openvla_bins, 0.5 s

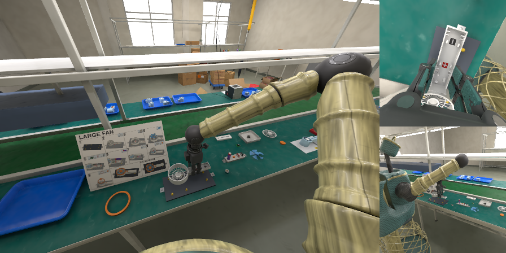R 24 223 676, 0 81 59, 33 55 -77, 37. Head -10 36. Camera 658, 0 -81 -58

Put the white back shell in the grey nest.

124 156 132 129 130 130 70 128 128
